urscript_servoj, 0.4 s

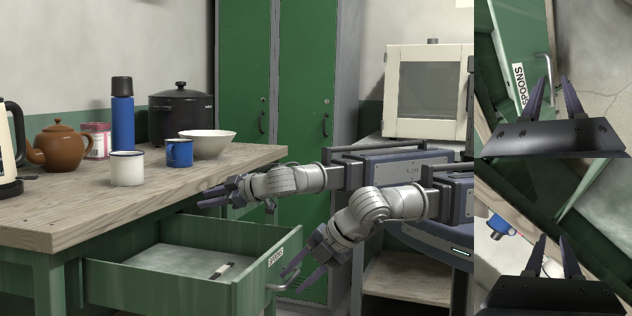R joints -9 33 44 -71 -69 45, 640 -286 809, 50 -81 -31, 58 57 -58, 28. L joints 1 2 18 36 -69 35, 556 44 703, 36 -55 -75, -54 54 -65, 34. Torso joints 393. Camera 1055 987 1122, -36 -92 -15, -93 37 1
servoj([-0.1622, 0.033, 0.044, -1.2363, -1.2025, 0.7889]) # right
rq_move(167) # right
servoj([0.0115, 0.002, 0.018, 0.6349, -1.2090, 0.6046]) # left
rq_move(148) # left
set_torso([0.393])

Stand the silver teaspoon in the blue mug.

servoj([-0.1999, 0.054, 0.064, -0.9918, -1.1321, 0.8286]) # right
servoj([0.0839, 0.002, 0.013, 0.7369, -1.2789, 0.5071]) # left
